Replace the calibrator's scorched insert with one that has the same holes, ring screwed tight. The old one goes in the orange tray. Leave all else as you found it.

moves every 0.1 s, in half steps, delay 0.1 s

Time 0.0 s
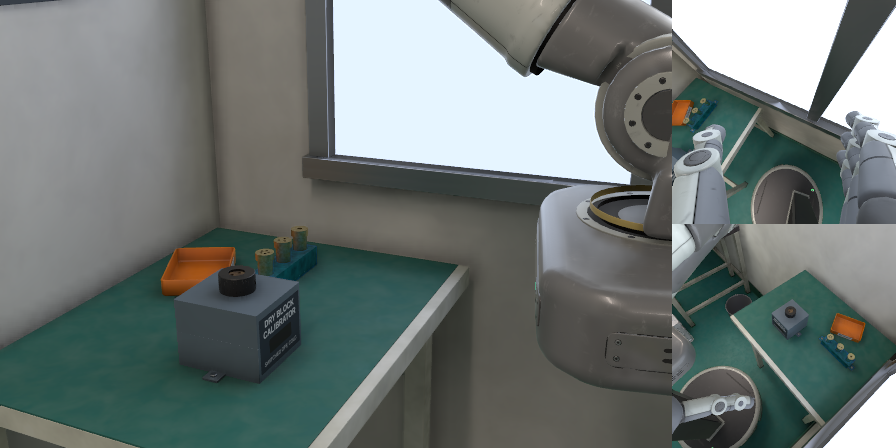C519 R590526505492575565599510500152t500408676i530590678m500590678r470590678e497476458

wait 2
R497504500499500502500
R492508504495500503500e498496493
R488514505493500505500e496492486
R484520507490500505500e497492482
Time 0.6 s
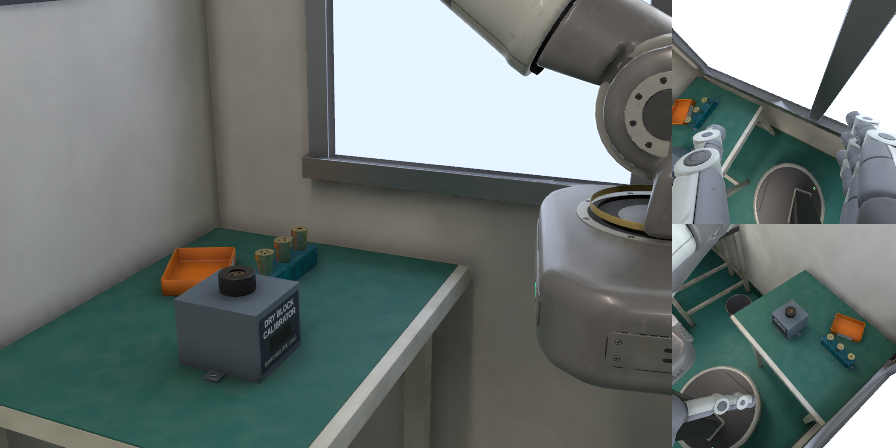C519 R589527506491577563599512500152t500408676i530590678m500590678r470590678e497476457

R478524507486500507500e497490479
R472528508485500508500e495488475
R467534511484500507500e496486471
R461536512481500507500e496484468
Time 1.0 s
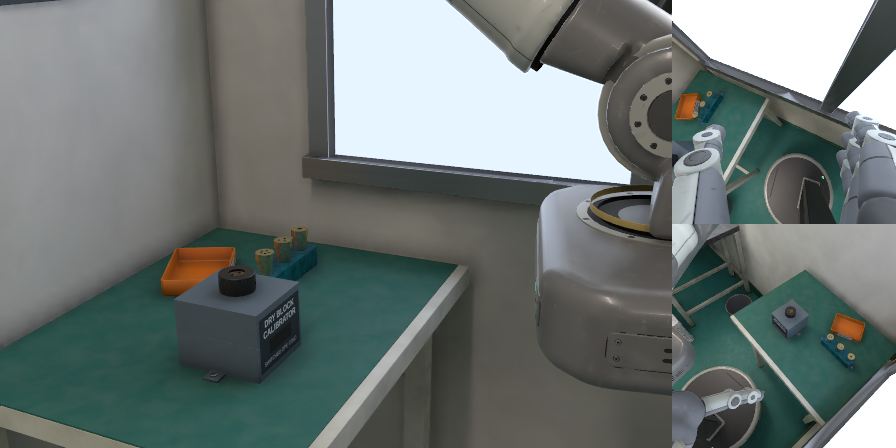C519 R584533507486582555598518498152t500408676i530590678m500590678r470590678e496474453

R456538512481500507500e497482463
R450542513479498506500e498482459
R443544512478498505500e499480457
R438544511477500502500e500478453
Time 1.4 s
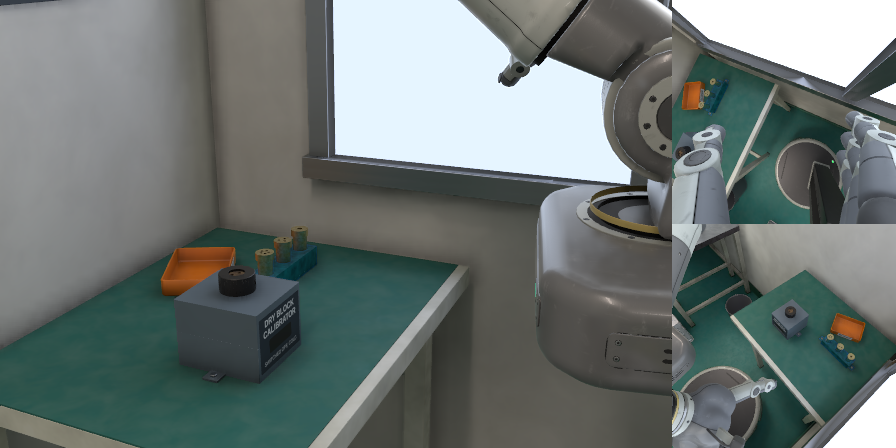C519 R573543510481589541597522496152t500408676i530590678m500590678r470590678e496470445

R433542511479498500500e502478452
R424542512480498499500e505478451
R418542509483498499500e506478450
R411542506485496496500e507478448
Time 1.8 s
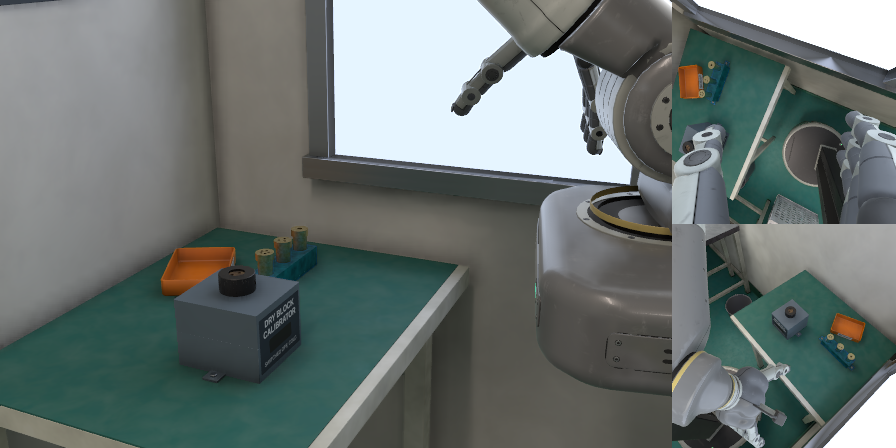C519 R557553512481595526597521493152t500408676i530590678m500590678r470590678e496465434

R405538503488496495500e510476448
R398534503491496495500e514476449
R393534499493496496500e517478452
R389530492495496496500e519478453
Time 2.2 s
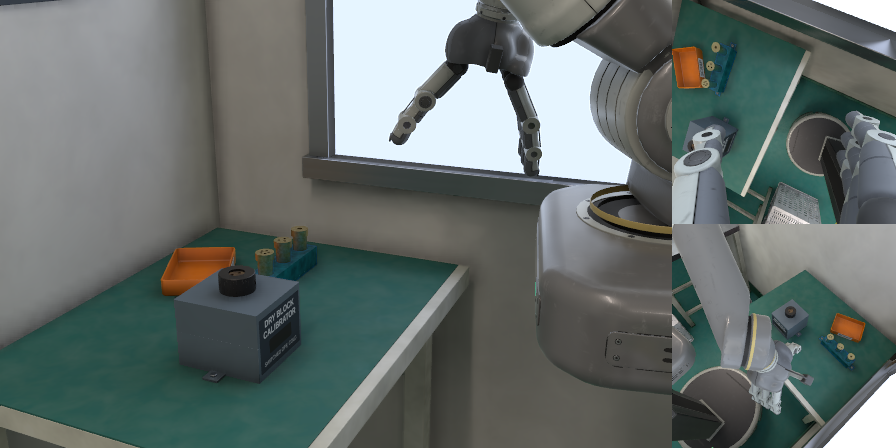C519 R536561513484597516598517495152t500408676i530590678m500590678r470590678e498460423

R384526485497496497500e520478454
R382522478500496500500e523478457
R383518474502494501500e524480460
R385514468503494503500e525480464
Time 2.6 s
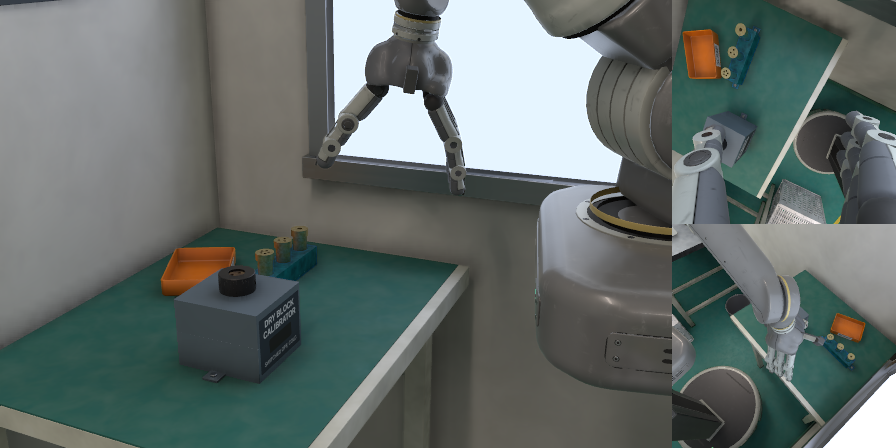C519 R510567509486598514599515497152t500408676i530590678m500590678r470590678e502456414

R388512462505496504500e526480467
R392508458503496505500e525482471
R398504456504496508500e524484475
R410502455504496508500e524486478
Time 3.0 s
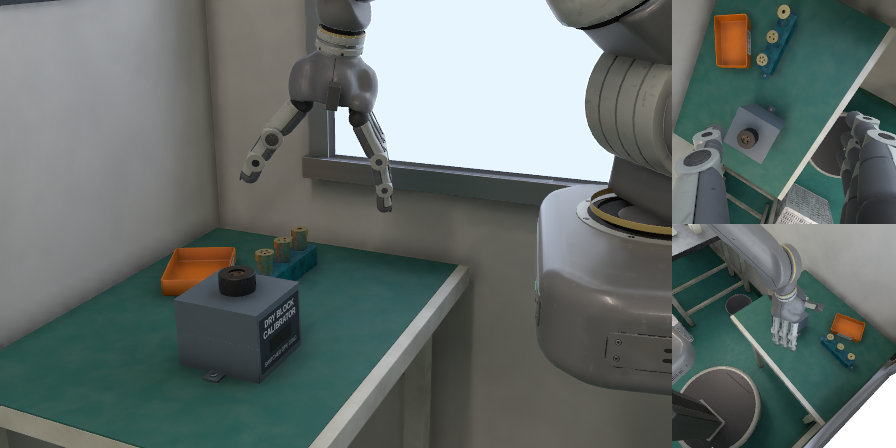C519 R485570500483597516599517501152t500408676i530590678m500590678r470590678e507452406

R420500455502496507500e523486483
R430498459502496507500e520488486
R440498462502498507500e518490489
R453498468500498506500e515492492
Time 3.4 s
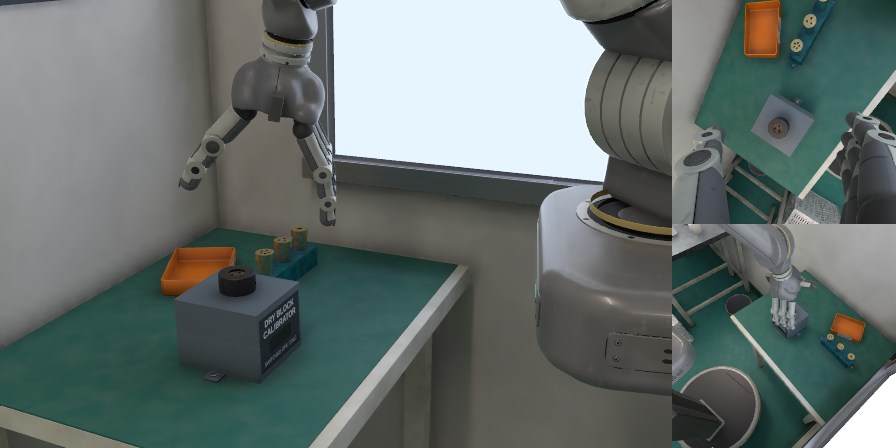C519 R467570491478596517597522504152t500408676i530590678m500590678r470590678e511450402

R468496476500498506500e510494495
R479498485e508494496
R491500492
hold
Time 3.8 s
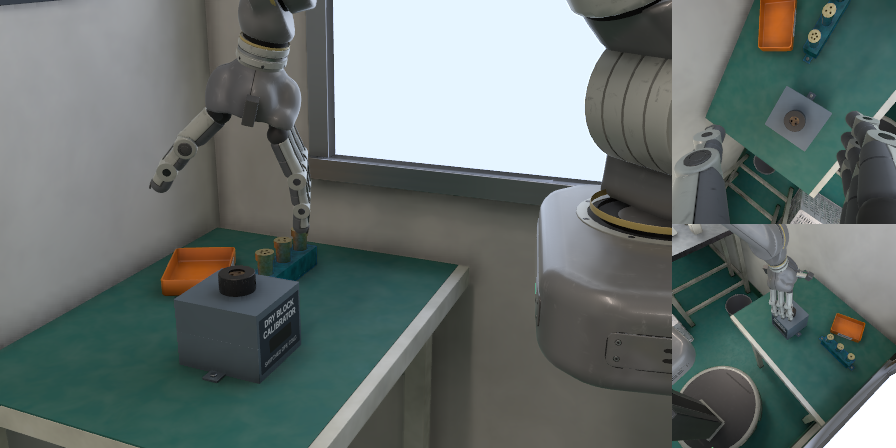C519 R461569486475595518597525505152t500408676i530590678m500590678r470590678e513448400

hold
hold
Ri500506497r500506497
Ri500517492r500517492
Ri500524487r500524487
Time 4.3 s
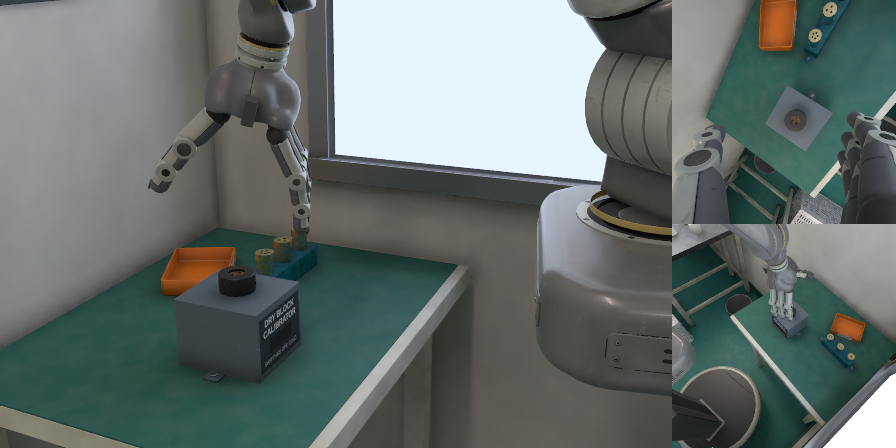C519 R461569486475595517597525505152t500408676i530594677m500590678r470594677e514448400

Ri500526483r500526483
Ri500518486r500518486
hold
Ri500505496r500505496
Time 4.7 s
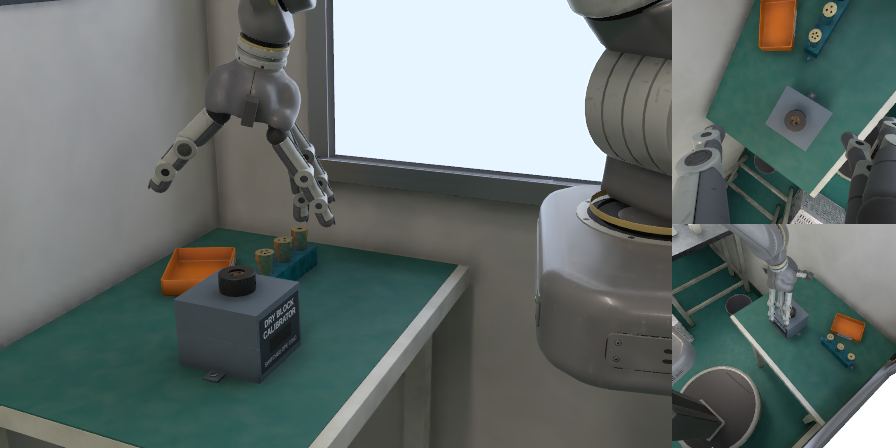C519 R461569486475595517597525505152t500407676i530622659m500590678r470622659e514448400

hold
Rt500504500m500496500
R499504502497508500500t500512500m500488500
R497508500496516499500t500511500m500489500
